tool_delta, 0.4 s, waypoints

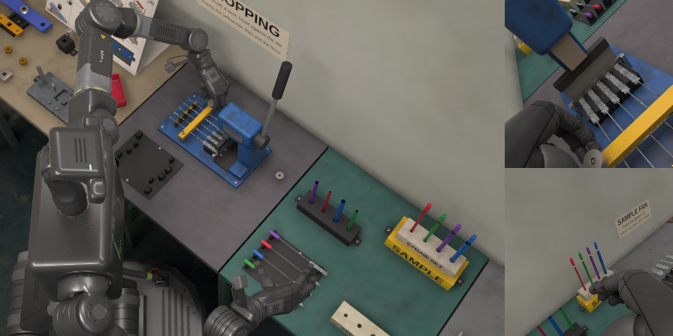R 137 1411 480, 12 55 83, 99 -5 -10, 96, tips 15 -12 123, 21 106 124, 4 106 125, -13 107 122, -28 104 102. L -43 1735 1123, 0 100 0, -66 0 75, 15, tips 23 -31 124, 23 -63 126, 6 -59 124, -10 -41 59, -22 -40 53. Base. Camera 1799, 4 89 46, 100 -5 0

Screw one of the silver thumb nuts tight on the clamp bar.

R500500500500500500500 L500499500500501512485t490471487i498518493m500509496r500500498l500498498 B500500500
